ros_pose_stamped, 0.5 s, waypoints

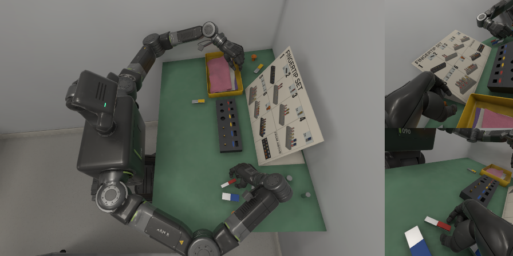R 468 -176 15, -36 -12 -93, -33 95 0, 16, tips 15 25 124, 15 69 125, 6 44 74, -10 40 66, -22 40 59. L 576 341 124, 29 -33 -90, -59 68 -44, 11, tips 15 -28 125, 15 -65 126, 6 -43 74, -10 -40 66, -22 -39 59. Base. Camera 394 -324 846, -9 46 -89, 99 -9 -14
right_pose: {position: {x: 0.4677, y: -0.1759, z: 0.0151}, orientation: {x: 0.162, y: -0.968, z: 0.031, w: 0.191}}
right_gripper: {position: 0.0164}
right_thumb: {thumb_x: 0.0151, thumb_y: 0.0248, thumb_z: 0.1242}
right_index: {index_x: 0.0154, index_y: 0.0685, index_z: 0.1250}
right_middle: {middle_x: 0.0064, middle_y: 0.0438, middle_z: 0.0741}
right_ring: {ring_x: -0.0101, ring_y: 0.0400, ring_z: 0.0660}
right_little: {little_x: -0.0218, little_y: 0.0395, little_z: 0.0590}
left_pose: {position: {x: 0.5760, y: 0.3409, z: 0.1239}, orientation: {x: -0.341, y: 0.913, z: -0.211, w: 0.079}}
left_gripper: {position: 0.0109}
left_thumb: {thumb_x: 0.0145, thumb_y: -0.0282, thumb_z: 0.1249}
left_index: {index_x: 0.0149, index_y: -0.0652, index_z: 0.1257}
left_middle: {middle_x: 0.0064, middle_y: -0.0429, middle_z: 0.0737}
left_ring: {ring_x: -0.0099, ring_y: -0.0401, ring_z: 0.0659}
left_little: {little_x: -0.0216, little_y: -0.0388, little_z: 0.0593}
base: {forward: 0.0000, left: 0.0000, turn_left: 0.000}

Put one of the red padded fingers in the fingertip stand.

right_pose: {position: {x: 0.4676, y: -0.1761, z: 0.0151}, orientation: {x: 0.162, y: -0.968, z: 0.031, w: 0.191}}
right_gripper: {position: 0.0061}
right_thumb: {thumb_x: 0.0153, thumb_y: 0.0326, thumb_z: 0.1243}
right_index: {index_x: 0.0155, index_y: 0.0626, index_z: 0.1251}
right_middle: {middle_x: 0.0064, middle_y: 0.0438, middle_z: 0.0742}
right_ring: {ring_x: -0.0103, ring_y: 0.0403, ring_z: 0.0652}
right_little: {little_x: -0.0213, little_y: 0.0397, little_z: 0.0586}
left_gripper: {position: 0.0113}
left_thumb: {thumb_x: 0.0147, thumb_y: -0.0275, thumb_z: 0.1246}
left_index: {index_x: 0.0147, index_y: -0.0657, index_z: 0.1257}
left_middle: {middle_x: 0.0063, middle_y: -0.0431, middle_z: 0.0735}
left_ring: {ring_x: -0.0099, ring_y: -0.0401, ring_z: 0.0660}
left_little: {little_x: -0.0211, little_y: -0.0389, little_z: 0.0590}
